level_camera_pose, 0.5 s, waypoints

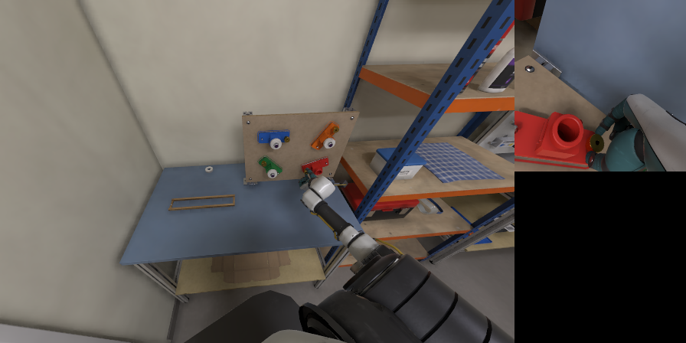R 255 598 646, -9 1 100, 4 100 0, 14, tips 15 26 125, 15 65 126, 7 45 75, -9 41 66, -21 39 59. Base. Head -30 42. Camera 1544, 0 67 74, 100 0 0
R564650412491501600504600500014t500500500i500500500m500500500r500500500l500500500 B500500500 E500500

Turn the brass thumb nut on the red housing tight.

R564650412491500600504600500007t484506500i517495500
